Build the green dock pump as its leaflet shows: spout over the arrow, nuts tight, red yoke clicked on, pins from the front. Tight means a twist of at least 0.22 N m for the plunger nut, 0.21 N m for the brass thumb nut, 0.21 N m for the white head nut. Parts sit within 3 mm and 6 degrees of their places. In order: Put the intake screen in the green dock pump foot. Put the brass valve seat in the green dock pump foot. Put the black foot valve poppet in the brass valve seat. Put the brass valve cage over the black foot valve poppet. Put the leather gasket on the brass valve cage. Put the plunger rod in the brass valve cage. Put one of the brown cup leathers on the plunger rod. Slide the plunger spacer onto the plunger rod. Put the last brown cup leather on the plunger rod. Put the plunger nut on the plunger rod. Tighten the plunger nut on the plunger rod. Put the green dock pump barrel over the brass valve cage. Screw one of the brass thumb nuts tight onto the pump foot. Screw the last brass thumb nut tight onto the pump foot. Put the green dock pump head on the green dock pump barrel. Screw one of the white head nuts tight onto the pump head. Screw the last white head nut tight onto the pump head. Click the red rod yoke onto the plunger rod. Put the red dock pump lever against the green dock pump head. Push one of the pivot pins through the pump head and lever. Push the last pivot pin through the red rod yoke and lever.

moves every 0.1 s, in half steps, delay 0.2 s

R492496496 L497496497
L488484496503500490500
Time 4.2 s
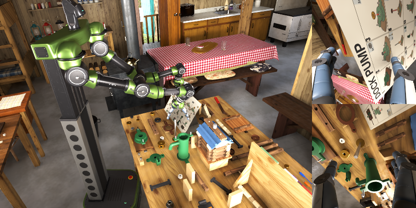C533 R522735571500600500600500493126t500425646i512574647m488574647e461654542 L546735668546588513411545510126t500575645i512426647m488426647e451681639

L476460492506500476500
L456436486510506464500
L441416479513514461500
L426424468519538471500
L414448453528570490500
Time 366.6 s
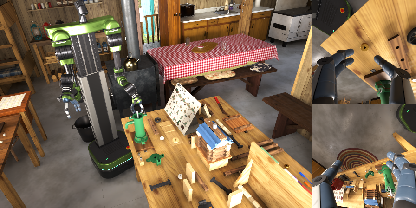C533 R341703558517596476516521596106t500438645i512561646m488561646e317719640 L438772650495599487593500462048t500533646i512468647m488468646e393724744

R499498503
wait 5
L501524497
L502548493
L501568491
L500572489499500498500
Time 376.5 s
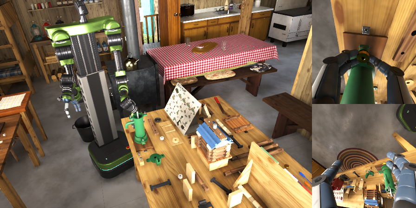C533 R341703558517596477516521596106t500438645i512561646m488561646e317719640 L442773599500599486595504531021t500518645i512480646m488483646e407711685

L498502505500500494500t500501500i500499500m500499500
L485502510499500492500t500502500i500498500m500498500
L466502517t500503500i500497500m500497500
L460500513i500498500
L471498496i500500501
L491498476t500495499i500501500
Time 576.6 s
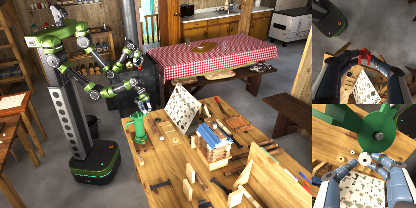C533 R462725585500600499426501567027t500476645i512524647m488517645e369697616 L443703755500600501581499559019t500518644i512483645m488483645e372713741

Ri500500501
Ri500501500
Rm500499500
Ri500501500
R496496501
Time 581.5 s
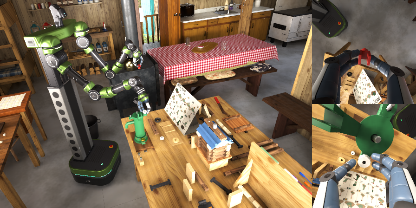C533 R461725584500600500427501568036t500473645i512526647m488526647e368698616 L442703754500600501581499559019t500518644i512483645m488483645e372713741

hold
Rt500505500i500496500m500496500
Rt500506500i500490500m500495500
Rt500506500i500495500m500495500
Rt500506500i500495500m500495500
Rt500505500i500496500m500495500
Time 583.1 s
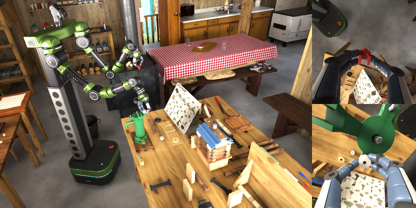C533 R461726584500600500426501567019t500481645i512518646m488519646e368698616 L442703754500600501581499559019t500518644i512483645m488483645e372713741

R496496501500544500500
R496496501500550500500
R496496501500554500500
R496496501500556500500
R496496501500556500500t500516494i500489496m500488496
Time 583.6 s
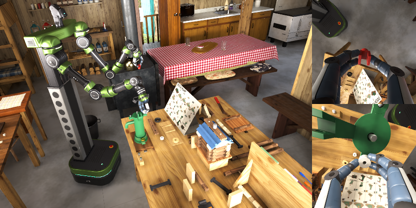C533 R461726584500600500442500582018t500482645i512517646m488518646e370696616 L443703754500600501581499559019t500518644i512483645m488483645e372713741

R499496503500554500500i500491497
R499496503500546500500
R500496504499536498500t500515494
R501496504499526498500i500493497
R504496505499522498500
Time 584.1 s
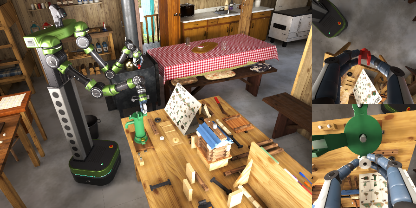C533 R460726583500600500472500596018t500482645i512515646m488520647e373693617 L442703753501600501581499559019t500518644i512483645m488483645e372713741

R504496505500520500500t500514495i500495498
R504496505500522500500
R506496504500530500500i500496498
R505496502499538498500
R506496504499538498500
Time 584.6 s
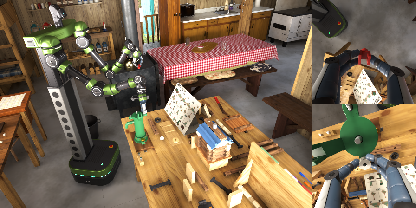C533 R460726583500600500486500599017t500482645i512513645m488520647e375691617 L442702753501600501581499559019t500518644i512483645m488483645e372713741

R506496504499532498500t500513495i500498499m500485495
R508496504499526498500
R508496504499522498500t500512496i500501500
R510496503499522498500t500511496
R510496503499520498500
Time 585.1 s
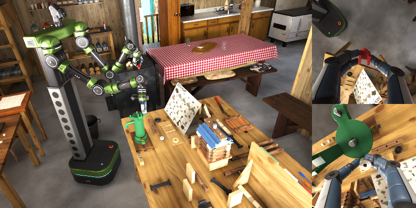C533 R459726584500600500507500600016t500483645i512511645m488521647e378688617 L442702754501600501581499559019t500518644i512483645m488483645e372713741

R510496503499520498500i500502500
R509496501501520497500t500512496i500498499m500488497
R500500500500500500500
hold
hold
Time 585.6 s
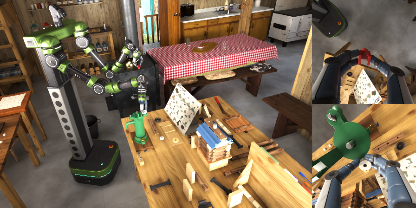C533 R459726584500600500518500598016t500483645i512510644m488522647e379686617 L442702754501600501581499559019t500518644i512483645m488483645e372713741

hold
hold
R498498501500500500500
hold
hold
hold
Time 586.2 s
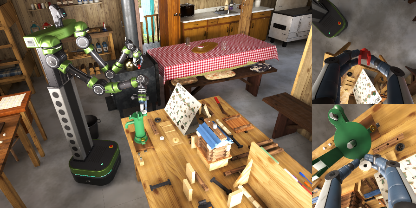C533 R459726584499600500514500599016t500483645i512510644m488522647e379687617 L442703754501600501581499559019t500518644i512483645m488483645e372713741

hold
R498498501500500500500
hold
hold
hold
R498498501500500500500
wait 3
Rt500507497i500499499m500491497
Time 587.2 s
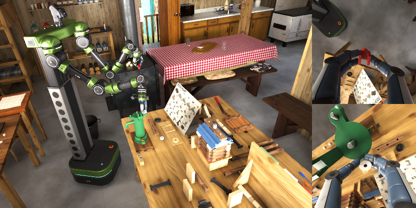C533 R459726584499600500513500599016t500483645i512510645m488522647e378687617 L442703754501600501581499559019t500518644i512483645m488483645e372713741

Rt500502499i500500499m500497499
Rt500499500i500501500m500501500
Rt500498500i500502500m500502500
Rt500497500i500504500m500503500
Rt500496500i500507501m500504500
Rt500492501i500516502m500506500
Ri500518502m500503500
Rt500495500i500512501m500500499
Ri500504501
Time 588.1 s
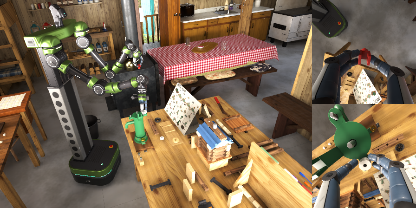C533 R459726584499600500513500599031t500476645i512520646m488528647e378687617 L442703754500600501581499559019t500518644i512483645m488483645e372713741

Ri500499500
Rt500499500
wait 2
R504498500499500498500
R511498502501498497500t500504500i500497500m500498500
R514498503501494497500t500501500i500499500m500499500
R509498501501484497500t500503500i500497500m500498500
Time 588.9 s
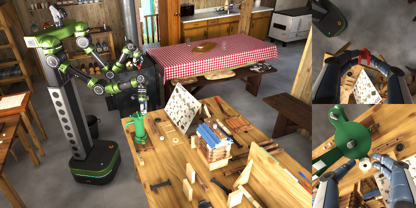C533 R459726584499600500513500599038t500472645i512527646m488527646e378687617 L442703754500600501581499559019t500518644i512483645m488483645e372713741

R503496501499458498500t500499500i500501500m500500501
R498498501499432498500
R497498499500422500500i500501500
R497498499500428500500
R497498499499450498500
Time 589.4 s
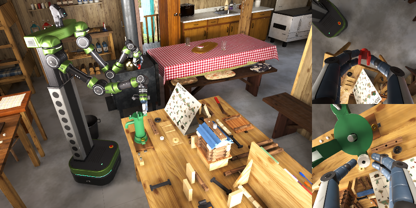C533 R462726584500600500496500600035t500474645i512526646m488526647e377688617 L443703754500600501581499559019t500518644i512483645m488483645e372713741

R497498499499472498500
hold
hold
hold
hold
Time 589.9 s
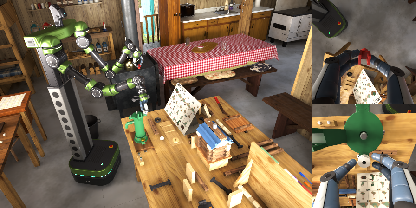C533 R462726584500600500464500593036t500473645i512526646m488526647e373693617 L442703754500600501581499559019t500518644i512483645m488483645e372713741

Rt500504500i500496500m500495499
Rt500510500i500490500m500494499
Rt500504500
Rt500505500i500495500m500495500
Rt500499500i500501500m500496500
Rm500496501
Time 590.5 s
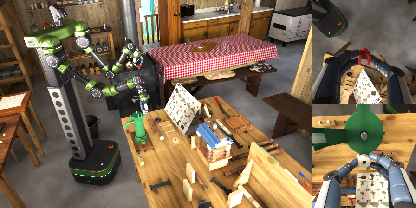C533 R462726584500600500463500593025t500479645i512520647m488521646e373693617 L442703754501600501581499559019t500518644i512483645m488483645e372713741

Rt500506498i500494498m500497499
Rt500517493i500486495m500490496
Rt500523490i500480493m500485493
Rt500517493i500485495m500490496
Rt500515494
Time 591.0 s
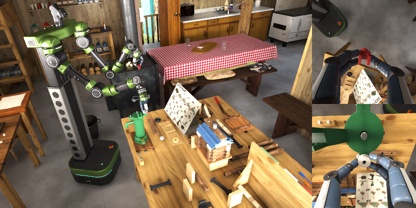C533 R462726584500600500463500593020t500481644i512519646m488516646e373693617 L443703754500600501581499559019t500518644i512483645m488483645e372713741

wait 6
R496496500500516500500
R496496500500532500500
R496496500500544500500
R496496501500550500500t500517493i500484494m500489496
R494496502500552500500t500520492i500482493m500487495
R494496500498552501500t500522490i500481492m500485494
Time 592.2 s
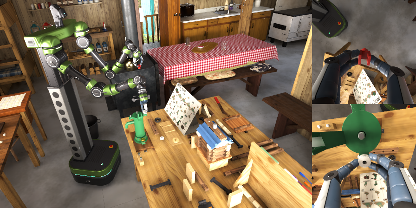C533 R462726584500600500475500597019t500481644i512519646m488516645e374692617 L443703754500600501581499559019t500518644i512483645m488483645e372713741

R492496501498544501500i500480492m500488495
R490496502498536501500m500491497
R494496502500488500500
hold
hold
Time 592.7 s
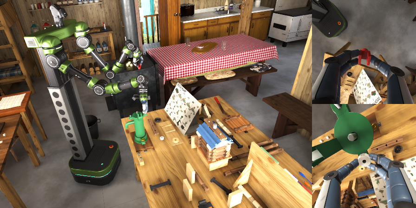C533 R462726584500600500504500600018t500481644i512519646m488513644e378687617 L443703754500600501581499559019t500518644i512483645m488483645e372713741

hold
hold
R496498501
R496498501500502500500
hold
hold
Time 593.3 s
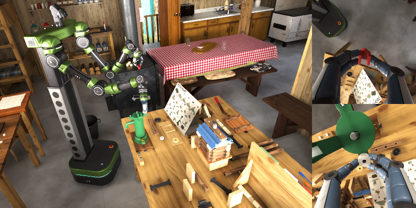C533 R462726584500600500494500600017t500482644i512519646m488513645e377688617 L443703754500600501581499559019t500518644i512483645m488483645e372713741

R496498501500500500500
Rt500521491m500493497
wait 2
Rt500515494i500485495m500495498
Rt500504499i500496499m500499500
Rt500499500i500501500m500501500
Rt500498500i500502500m500502500
Rt500497500i500503500m500504500
Rt500496500i500504500m500506501
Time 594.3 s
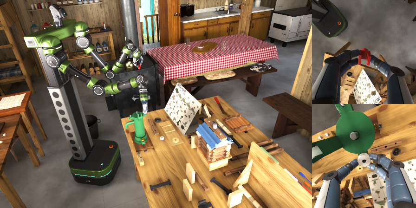C533 R462726584500600500494500600020t500479645i512520647m488513645e377688617 L442703754501600501581499559019t500518644i512483645m488483645e372713741

Rt500493500i500506500m500512501
Rt500493500
R497498499t500497501i500503500m500507501
hold
hold
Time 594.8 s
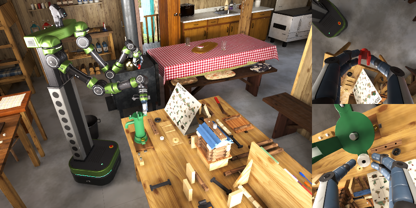C533 R462726584500600500495500600037t500472645i512527647m488525646e377688617 L442703754501600501581499559019t500518644i512483645m488483645e372713741

Rm500501500
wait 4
R497500499
hold
hold
hold
R496470500t500495500i500505500m500505500
R494442500
R493412498499500496500
R492400495499498496500
